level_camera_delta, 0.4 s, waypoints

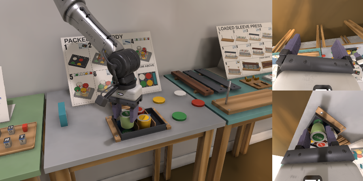R -37 350 565, 0 100 0, -91 0 42, 47. L 437 175 325, 0 100 0, -100 0 -1, 94. Base. Camera 1231, 0 42 91, 100 1 0

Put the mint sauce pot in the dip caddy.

R500528500500499500490 L500500500 B500500500
